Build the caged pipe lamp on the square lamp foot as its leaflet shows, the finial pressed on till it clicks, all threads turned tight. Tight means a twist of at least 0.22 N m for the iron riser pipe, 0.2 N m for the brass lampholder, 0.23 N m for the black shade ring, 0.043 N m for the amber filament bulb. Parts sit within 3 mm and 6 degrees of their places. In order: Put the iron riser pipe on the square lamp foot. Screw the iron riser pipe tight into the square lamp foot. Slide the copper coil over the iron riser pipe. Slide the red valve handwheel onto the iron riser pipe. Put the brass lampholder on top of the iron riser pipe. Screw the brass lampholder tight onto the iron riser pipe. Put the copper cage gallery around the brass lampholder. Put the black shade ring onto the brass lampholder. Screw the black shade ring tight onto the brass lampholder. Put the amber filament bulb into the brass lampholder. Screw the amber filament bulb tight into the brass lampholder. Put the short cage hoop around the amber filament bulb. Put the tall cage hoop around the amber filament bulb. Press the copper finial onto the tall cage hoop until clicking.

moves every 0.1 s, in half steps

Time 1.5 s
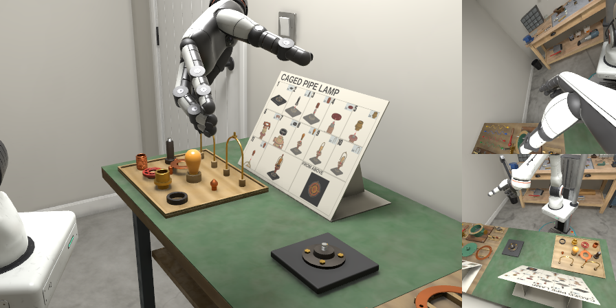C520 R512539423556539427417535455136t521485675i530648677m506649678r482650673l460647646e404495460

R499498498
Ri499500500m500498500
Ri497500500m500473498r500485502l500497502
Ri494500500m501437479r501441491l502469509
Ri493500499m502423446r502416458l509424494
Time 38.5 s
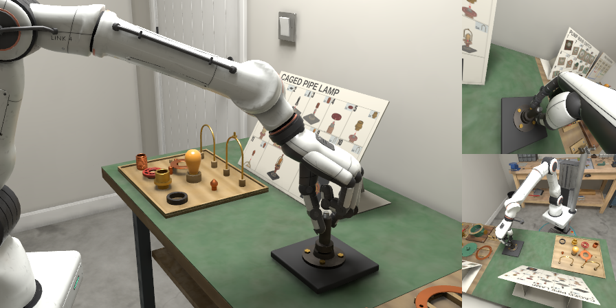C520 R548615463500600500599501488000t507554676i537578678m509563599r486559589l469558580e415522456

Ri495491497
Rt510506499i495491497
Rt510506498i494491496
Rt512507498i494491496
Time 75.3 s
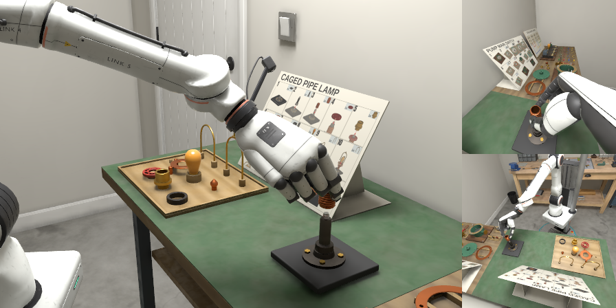C520 R546598461552580530550500413013t522542676i522588678m509564589r486561580l469560572e394518456

R498508501
R499508503
R499510503
R498510501
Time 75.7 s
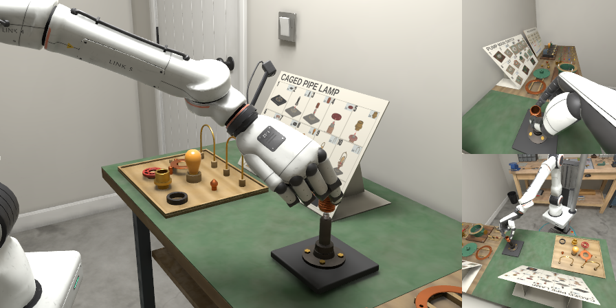C520 R546601462552580530550500413013t522542676i522588678m509564589r486561580l469560572e395518456

R497510499
R496510498
R499510498
R499508498
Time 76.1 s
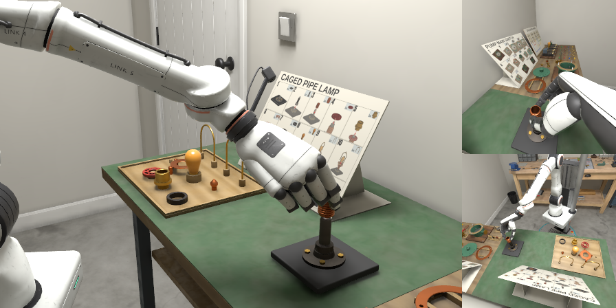C520 R546603462552580530550500413013t522542676i522588678m509564589r486561580l469560572e396519456

R499508498
R499506498
R499504498
R497502499
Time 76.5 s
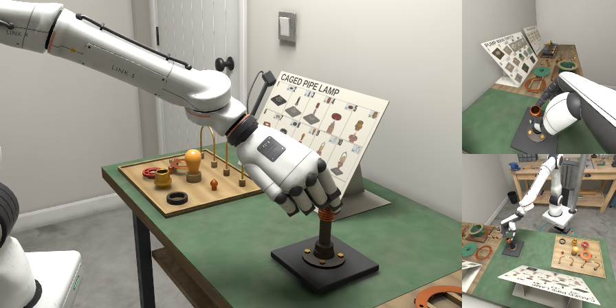C520 R546605462552580530550500413013t522542676i522588678m509564589r486561580l469560572e397519456

R497504499
R497508499
R499510498
R499510498t501514497
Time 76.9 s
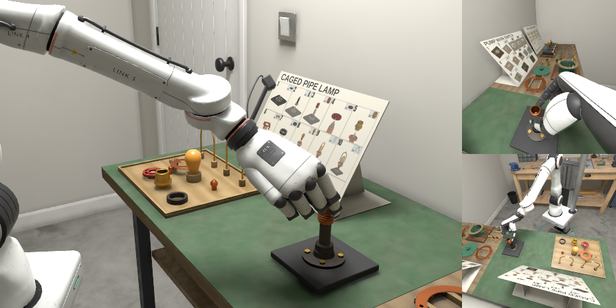C520 R546607462552580530550500413013t522542676i522588678m509564589r486561580l469560572e398519456

R499508498
R497508499
R497510499
R499510498
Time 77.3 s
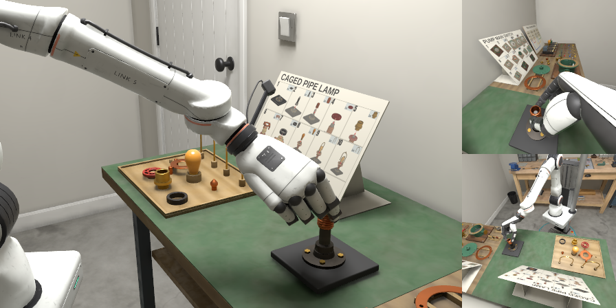C520 R546609462552580530550500413013t522542676i522588678m509564589r486561580l469560572e398519456

R499510498
R499508498
R497508499
R497508499
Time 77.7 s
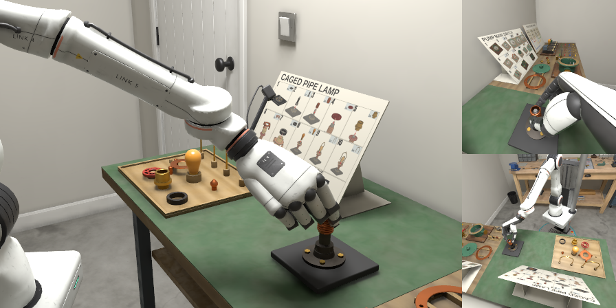C520 R546612462552580530550500413013t522542676i522588678m509564589r486561580l469560572e400519457

R499510498
R499510498
R499510498
R499508498
